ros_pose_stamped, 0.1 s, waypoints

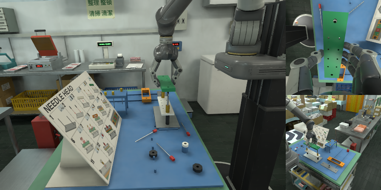R 439 55 210, 1 1 -100, 100 2 1, 52, tips 0 -40 176, 30 36 178, 0 36 178, -30 36 178. Base. Camera 541 902 458, 1 -94 -35, -100 0 -3
pose: {position: {x: 0.4395, y: 0.0548, z: 0.2104}, orientation: {x: 0.701, y: 0.713, z: 0.005, w: 0.001}}
gripper: {position: 0.0524}
thumb: {thumb_x: 0.0000, thumb_y: -0.0395, thumb_z: 0.1758}
index: {index_x: 0.0303, index_y: 0.0362, index_z: 0.1785}
middle: {middle_x: 0.0000, middle_y: 0.0362, middle_z: 0.1783}
ring: {ring_x: -0.0303, ring_y: 0.0361, ring_z: 0.1782}
base: {forward: 0.0000, left: 0.0000, turn_left: 0.000}

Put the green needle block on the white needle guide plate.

pose: {position: {x: 0.4395, y: 0.0548, z: 0.2064}, orientation: {x: 0.704, y: 0.710, z: 0.000, w: -0.002}}
gripper: {position: 0.0374}
thumb: {thumb_x: 0.0000, thumb_y: -0.0189, thumb_z: 0.1708}
index: {index_x: 0.0303, index_y: 0.0246, index_z: 0.1763}
middle: {middle_x: 0.0000, middle_y: 0.0254, middle_z: 0.1762}
ring: {ring_x: -0.0303, ring_y: 0.0253, ring_z: 0.1762}
base: {forward: 0.0002, left: 0.0000, turn_left: -0.001}
